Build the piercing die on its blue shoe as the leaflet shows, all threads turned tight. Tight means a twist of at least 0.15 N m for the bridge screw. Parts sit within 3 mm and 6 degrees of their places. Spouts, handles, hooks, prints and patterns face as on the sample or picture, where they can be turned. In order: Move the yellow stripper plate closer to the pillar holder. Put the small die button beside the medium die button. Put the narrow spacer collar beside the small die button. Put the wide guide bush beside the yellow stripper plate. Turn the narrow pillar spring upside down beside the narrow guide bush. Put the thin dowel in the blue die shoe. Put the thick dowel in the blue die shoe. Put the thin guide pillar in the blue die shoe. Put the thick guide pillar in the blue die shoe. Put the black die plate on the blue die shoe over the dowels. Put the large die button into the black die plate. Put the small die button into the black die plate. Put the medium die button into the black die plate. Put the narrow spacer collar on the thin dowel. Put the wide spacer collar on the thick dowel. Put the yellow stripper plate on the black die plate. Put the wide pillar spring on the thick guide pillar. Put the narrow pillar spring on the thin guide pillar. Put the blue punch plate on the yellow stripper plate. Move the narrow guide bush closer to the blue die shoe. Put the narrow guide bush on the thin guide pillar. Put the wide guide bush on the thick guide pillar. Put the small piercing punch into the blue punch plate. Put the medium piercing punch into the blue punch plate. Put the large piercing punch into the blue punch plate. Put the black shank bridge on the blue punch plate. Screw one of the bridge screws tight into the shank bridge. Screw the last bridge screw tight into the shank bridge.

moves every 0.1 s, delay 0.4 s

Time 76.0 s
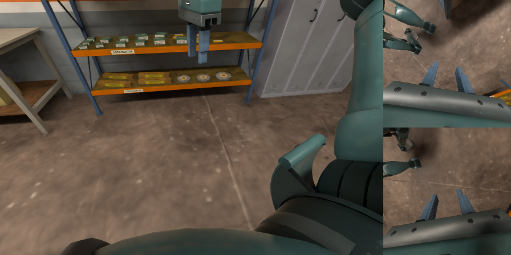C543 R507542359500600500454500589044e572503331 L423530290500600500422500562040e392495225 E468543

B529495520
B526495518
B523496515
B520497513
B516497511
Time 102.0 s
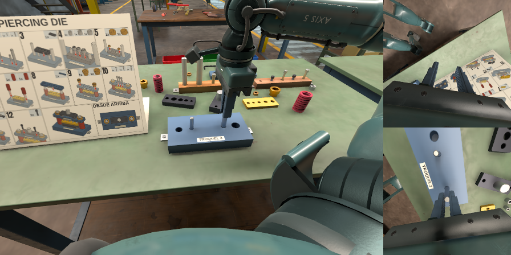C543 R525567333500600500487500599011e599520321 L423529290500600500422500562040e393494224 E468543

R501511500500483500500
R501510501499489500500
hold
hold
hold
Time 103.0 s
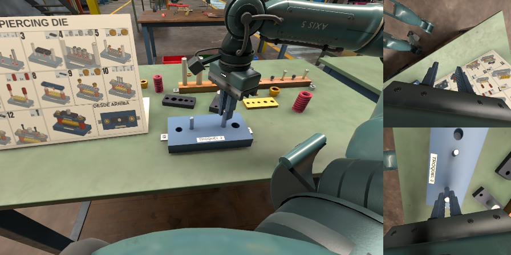C543 R525569333500600500450500587013e599522322 L423530290500600500422500562040e393495224 E468543

hold
hold
hold
R500490500
R500481500
R500484500
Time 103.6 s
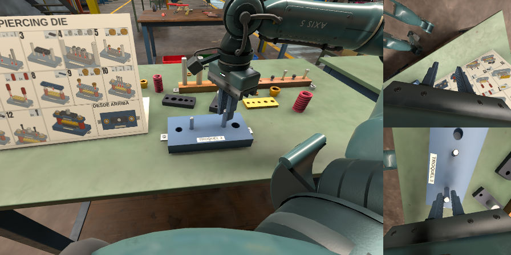C543 R525568333501600500450500587018e599522322 L423529290500600500422500562040e393494224 E468543

R500492500500500500481e499495499
R500498500e501496498
R500501500
R500503500
R500504500
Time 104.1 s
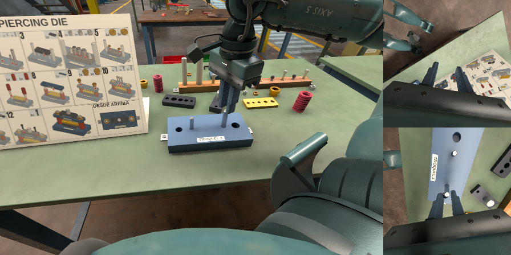C543 R525562333500600500450500587017e598519321 L423529290500600500422500562040e393494224 E468543

R500506500
R501509500
R501510500
R501513500
R502516500
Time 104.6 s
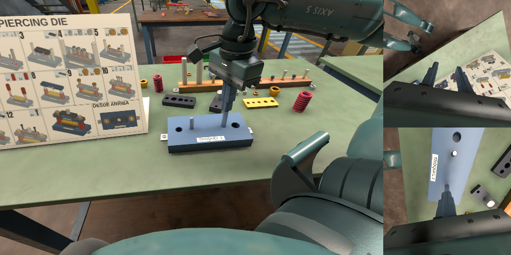C543 R525564333500600500450500587000e598519321 L423529290500600500422500562040e393494224 E468543

R502519500
R502521500
R501521500
R502521500
R502520500
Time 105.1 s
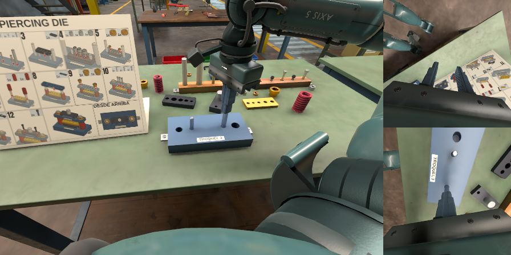C543 R525565333500600501450499587000e599521322 L423530290500600500422500562040e393495224 E468543

R502518500
hold
hold
R500496502
R497476507498501499537
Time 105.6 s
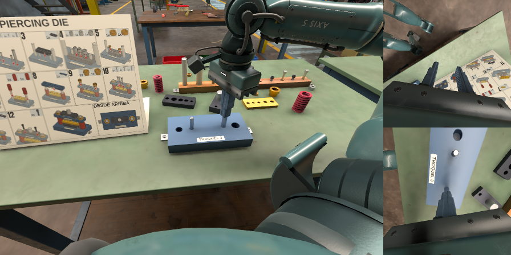C543 R525568334499600501450498587000e599522322 L423529290500600500422500562040e393495224 E468543

R489464522500503501500e484477504
R482465536500506500500
R477474548500509500500
R475483553500511500500
R475487555501511500500e459483514
R474489556501511500500e455486513
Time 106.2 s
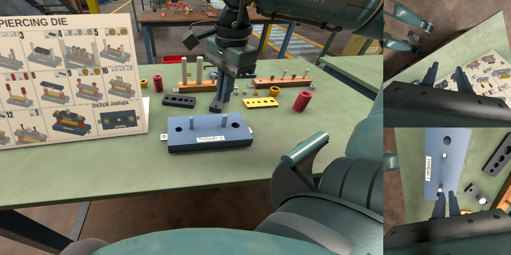C543 R520555342500600500454500589018e592514324 L423529290500600500422500562040e393494224 E468543

R474490556501512500500e450491513
R475493555501512500500e446497512
R477496549501510500500e446502510
R480500542501509500500e448506508
R485505531501507500500
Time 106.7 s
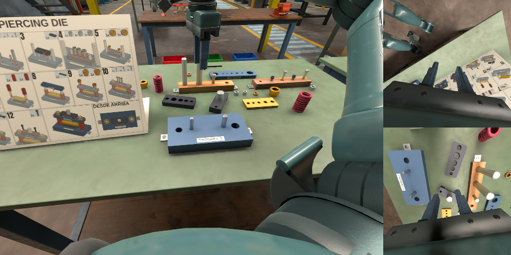C543 R506548372500600499474501597037e568506332 L423530290500600500422500562040e393495224 E468543

R491511520501504500500
R496510510501502500500
hold
R500500501
hold
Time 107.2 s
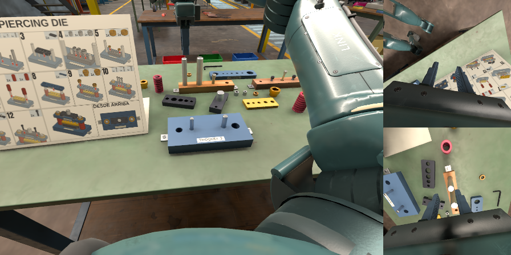C543 R497549392500600499489501599037e544509336 L423530290500600500422500562040e393495224 E468543

hold
R499507500
R498515500
R499527500
R500536500
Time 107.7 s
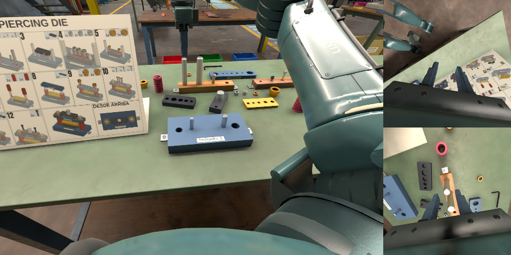C543 R497550393500600500489500599037e543510336 L423530290500600500422500562040e393495224 E468543

R500538500
R500535500
R500526500
R500518500500500500472
R500509500
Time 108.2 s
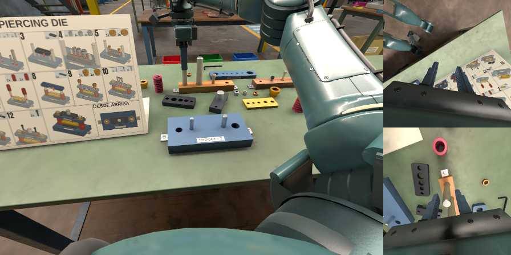C543 R496565393500600500489500599037e547515338 L423530290500600500422500562040e393495224 E468543

hold
hold
R500500500
hold
hold
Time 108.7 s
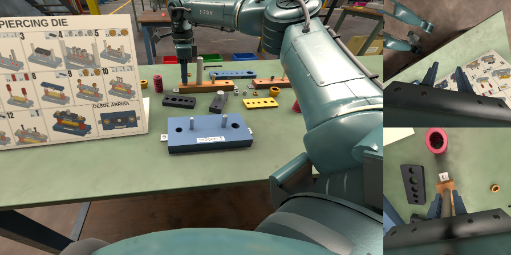C543 R496574393500600500489500599018e549519340 L423530290500600500422500562040e393495224 E468543

R500497500
R500495500
hold
R500497500
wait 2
R500487499
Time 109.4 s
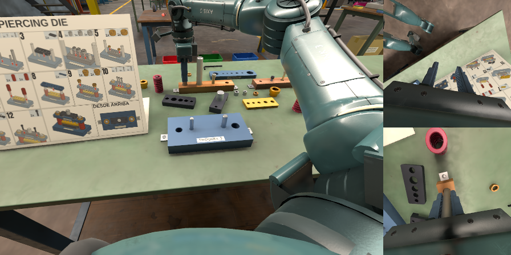C543 R496573393500600500489500599018e549518339 L423530290500600500422500562040e393495224 E468543

R502475497
R511469483
R520472468e540479489
R520476455e546481486
R515481447e543486485
R509485443e536490486
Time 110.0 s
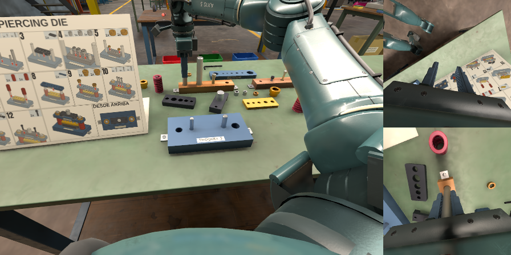C543 R497566392500600500489500599018e553514338 L423530290500600500422500562040e393495224 E468543

R504487441e528492487
R498489440e519492489
R492492441e511491491
R485498443e501489493
R481506446500500500500
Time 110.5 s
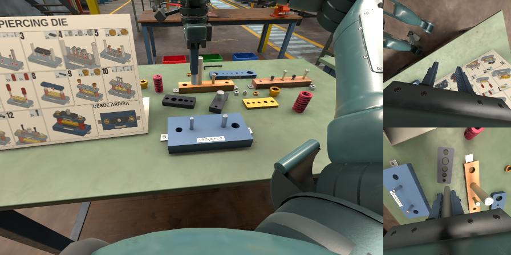C543 R505555365500600501489499599018e573507330 L423530290500600500422500562040e393495224 E468543

R480517459
R482527474
R489529487
R496523495
R499512498
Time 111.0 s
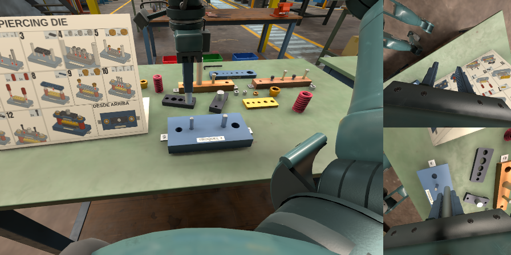C543 R499554335501600501489499599018e573502328 L423530290500600500422500562040e393495224 E468543

hold
hold
hold
R499502500
R498505500
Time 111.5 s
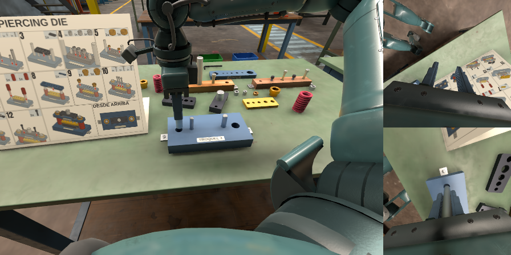C543 R495566330500600500489500599018e570504330 L423530290500600500422500562040e393495224 E468543

R499505499
R500504499500499500500
R501504500500492500500e501501500
R501505500500485500500e501502501
R501506500500482500500e501504502
R501508500499482500500
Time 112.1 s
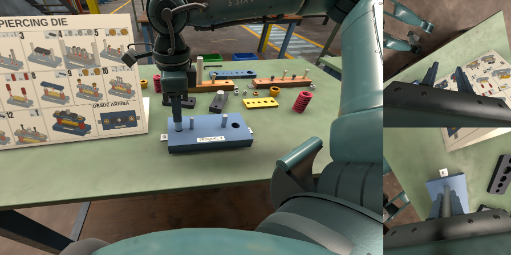C543 R494567329500600500489500599018e569505331 L423530290500600500422500562040e393494224 E468543

R501510500499482500500
R501511500499482499500
R501511500499488499500
hold
hold
